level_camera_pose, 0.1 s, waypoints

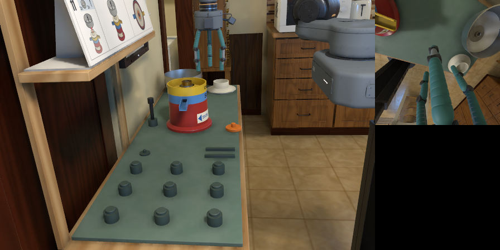R 67 285 1271, -1 100 -1, -83 0 56, 82. Camera 434, -2 38 93, 100 6 0
R517571568499600499417500556082

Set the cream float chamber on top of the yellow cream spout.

R523577585499600501440499580082
